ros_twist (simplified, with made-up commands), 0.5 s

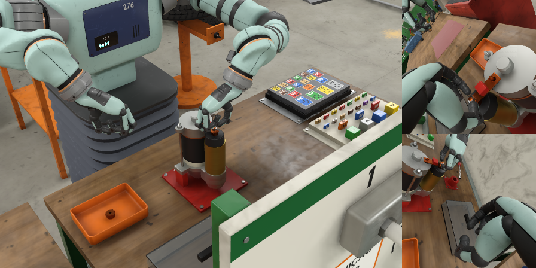R 446 -219 252, 0 0 -100, 76 65 0, 6, tips 14 26 91, 15 52 91, 5 37 62. L 489 -2 186, 0 1 -100, 8 100 1, 7, tips 14 -25 90, 15 -54 92, 5 -36 62. Base. Camera 1133 -520 795, -64 48 -60, 62 79 -3

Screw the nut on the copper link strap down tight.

right_twist: {linear: {x: 0.000, y: 0.000, z: 0.000}, angular: {x: 0.00, y: 0.00, z: 0.00}}
right_gripper: {position: 0.006}
right_thumb: {thumb_x: 0.000, thumb_y: 0.000, thumb_z: 0.000}
right_index: {index_x: 0.000, index_y: 0.000, index_z: 0.000}
right_middle: {middle_x: 0.000, middle_y: 0.000, middle_z: 0.000}
left_twist: {linear: {x: 0.002, y: -0.001, z: 0.000}, angular: {x: 0.00, y: 0.00, z: 1.12}}
left_gripper: {position: 0.000}
left_thumb: {thumb_x: 0.000, thumb_y: -0.010, thumb_z: 0.000}
left_index: {index_x: 0.000, index_y: 0.010, index_z: 0.000}
left_middle: {middle_x: 0.000, middle_y: 0.000, middle_z: 0.000}
cmd_vel: {linear: {x: 0.000, y: 0.000}, angular: {z: 0.000}}
